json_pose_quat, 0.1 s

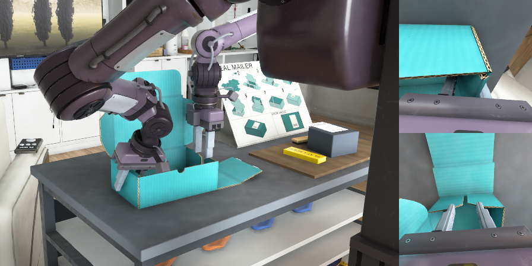R 493 -86 87, 1 0 -100, -100 10 -1, 41. L 521 138 33, 47 11 -88, 10 98 18, 31. Base. Camera -388 679 462, 73 -62 -27, -64 -77 2
{"right": {"position": [0.493, -0.086, 0.087], "rotation": [0.004, -0.672, 0.741, -0.003], "gripper": 0.041}, "left": {"position": [0.521, 0.138, 0.033], "rotation": [0.239, 0.069, 0.966, 0.074], "gripper": 0.031}, "base": [0.000, 0.000, 0.000]}

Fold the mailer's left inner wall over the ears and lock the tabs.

{"right": {"position": [0.491, -0.087, 0.082], "rotation": [0.002, -0.672, 0.741, -0.001], "gripper": 0.042}, "left": {"position": [0.520, 0.136, 0.032], "rotation": [0.237, 0.070, 0.966, 0.076], "gripper": 0.007}}
